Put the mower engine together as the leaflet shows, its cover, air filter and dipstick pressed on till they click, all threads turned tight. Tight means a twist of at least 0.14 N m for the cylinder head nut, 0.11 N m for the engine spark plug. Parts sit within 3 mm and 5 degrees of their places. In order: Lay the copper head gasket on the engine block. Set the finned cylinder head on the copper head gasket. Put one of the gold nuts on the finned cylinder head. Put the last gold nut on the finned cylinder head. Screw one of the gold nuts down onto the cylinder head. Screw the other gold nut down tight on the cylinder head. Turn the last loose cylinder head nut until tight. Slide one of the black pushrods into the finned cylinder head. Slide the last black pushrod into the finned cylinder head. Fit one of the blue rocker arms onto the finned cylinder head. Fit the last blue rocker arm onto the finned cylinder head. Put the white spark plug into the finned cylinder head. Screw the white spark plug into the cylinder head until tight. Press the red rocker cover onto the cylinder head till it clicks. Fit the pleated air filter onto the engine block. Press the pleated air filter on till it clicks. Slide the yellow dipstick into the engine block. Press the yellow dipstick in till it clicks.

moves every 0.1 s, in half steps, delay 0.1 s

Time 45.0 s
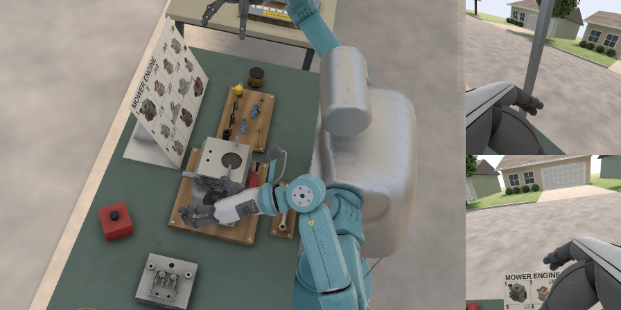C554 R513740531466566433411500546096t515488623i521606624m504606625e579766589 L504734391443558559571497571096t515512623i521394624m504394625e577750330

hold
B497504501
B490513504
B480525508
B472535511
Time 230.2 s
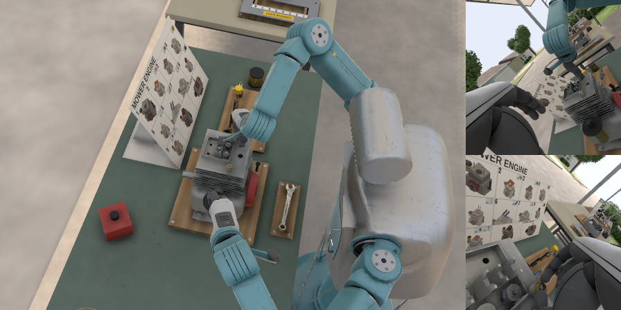C554 R528792476499600504477496597007t515531606i518561609m507545563e569723509 L514761391492594533521534409082t515502625i521404626m504404625e558767310

R498500501500400500500m500498507e539510585
R498502501500406500500i500500499m500500506
R500502500500422500500m499500504
R500504500500444500500m499501503
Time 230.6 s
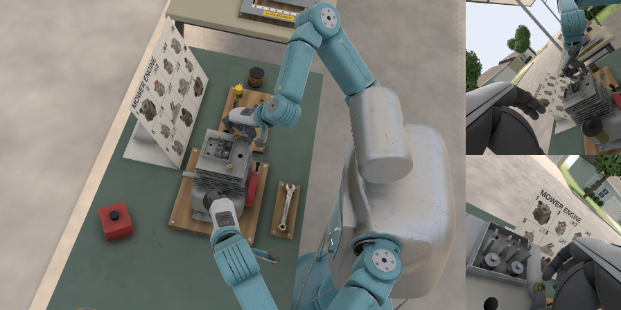C554 R527792477496600503418495557010t517529606i518565608m507543571e577725526 L514760391492594533521534409082t515502625i521404626m504404625e558766310

R498502500500470500500
Rt501500500
hold
hold
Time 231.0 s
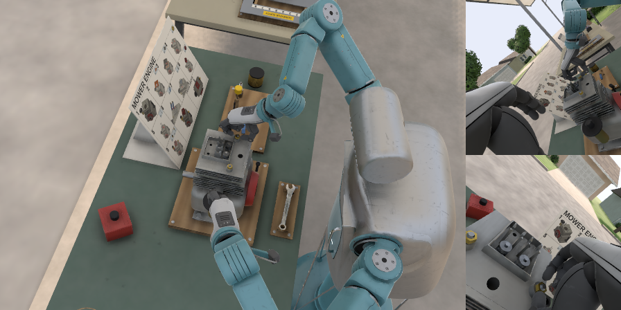C554 R527792477496600502406495533010t517529606i518565608m506544574e580729534 L514761391492594533521534408082t515502625i521404626m504404625e558766310

Rt500503500i500497500
Rt500505500i500495500
hold
R500500500498502500500i501495500
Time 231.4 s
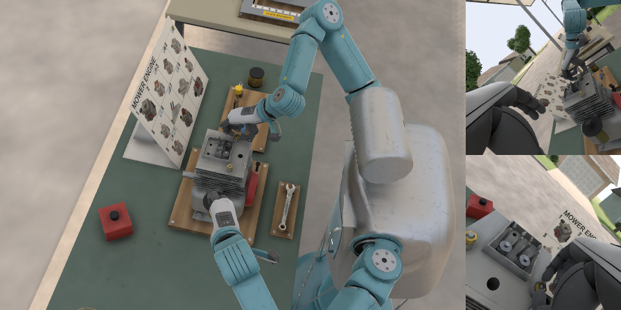C554 R527792477496600502406495533006t518532606i518562608m506544574e580729534 L514761391492594533521534408082t515502625i521404626m504404625e558766310

R500500502500506500500t500501500i501495500e501492494
R500500502500510500500t500496500i501495500
R500500500500518500500i500495500
R500502500500528500500t500503499i500497498
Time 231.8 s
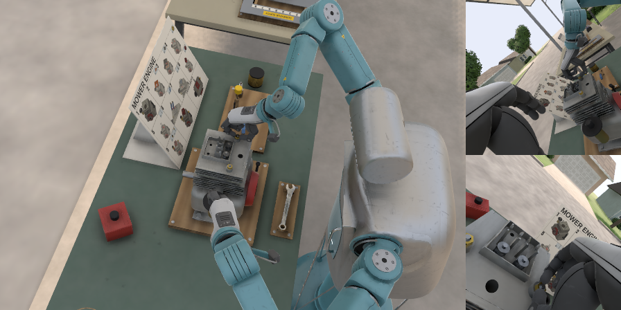C554 R527792477496600502408495538004t518531606i519557608m506544574e580728533 L514761391492594533521534408082t515502625i521404626m504404625e558766310

R502502499500542500500t501512495i502491493m500500498
R502500499500552500500t502519491i503485489m501500497
R502500499500546500500t503519490i504482488e481482450
R500500498500532500500t503519489i503481487m500500497
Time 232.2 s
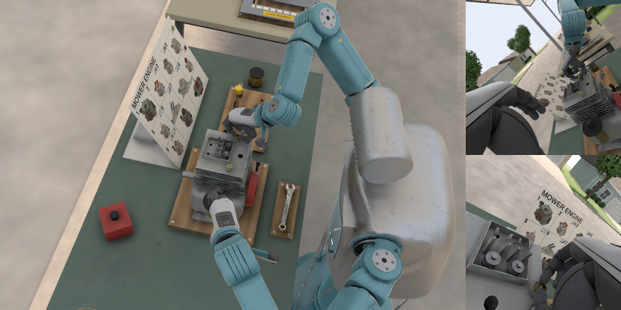C554 R527792477497600503425496566002t516533606i519558608m506544571e575725525 L514761391492594533521534408082t515502625i521404626m504404625e558766310

R502500500500518500500m500500497
R502502500t505519488m500500497
Rm500500497
hold
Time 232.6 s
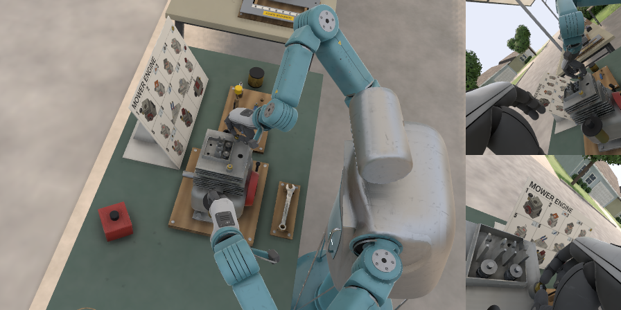C554 R527792477497600503433495574002t515534607i519558609m506544567e574724520 L513761391492594533521534408082t515502625i521404626m504404625e558766310

Rt504515492i503484490m500500498
Rt502505497i501494497m500500501
Rt500499500i500501500
Rt500498500
Rt500497500i500502500
Rt500497500i500503500
Rt500496500i499507500m500500501
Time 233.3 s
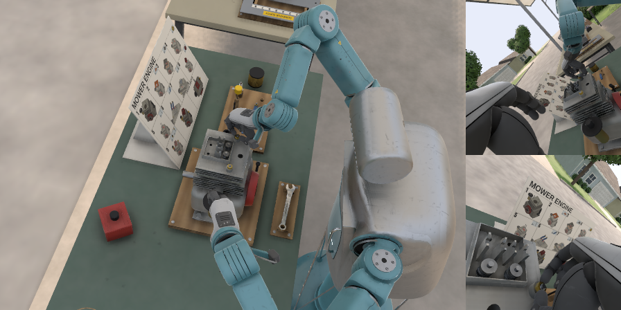C554 R528792477497600503432496574005t515532606i519559609m506544567e574724520 L513761391492594533521534408082t515502625i521404626m504404625e558766310

Rt501498500i499505499m500500504
Rt502500500m500500505
Ri500500499m500500505
R500498500
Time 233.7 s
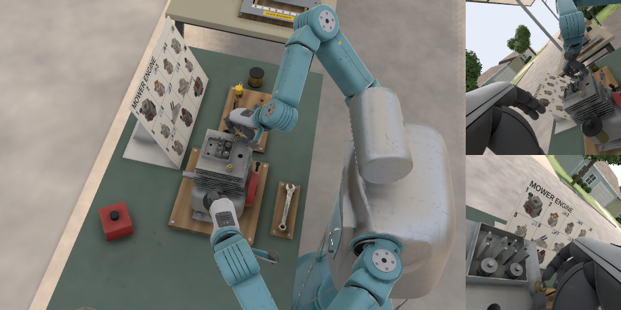C554 R528792477497600503432496574010t516529606i518565608m506544571e574724520 L514761391492594533521534408082t515502625i521404626m504404625e558766310

R500490500
R500480500
R500474500
R500474500
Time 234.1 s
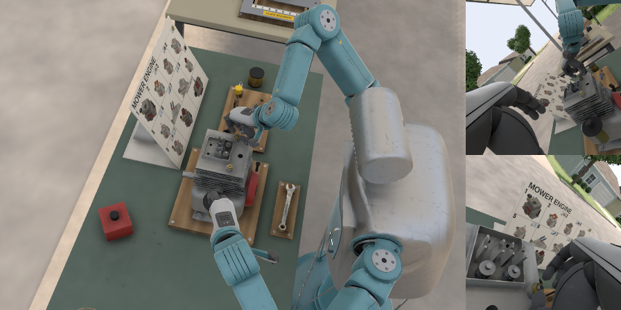C554 R528790477497600503433496574010t517530606i518565608m506544574e575723521 L513761391492594533521534408082t515502625i521404626m504404625e558766310

R500484500
hold
hold
hold
Rt501497504i499504506
